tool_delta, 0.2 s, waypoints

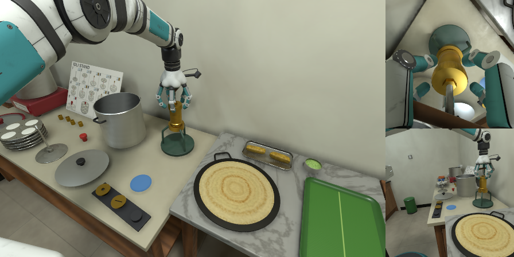R -75 392 709, 1 100 0, -65 0 -76, 71, tips 0 -43 147, 41 -14 146, 26 35 147, -26 35 147, -42 -14 147. Base. Camera 1383, 0 59 81, 100 0 0

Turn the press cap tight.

R500500502500500503489t500507500i493503500m495494500r505494500l507503500
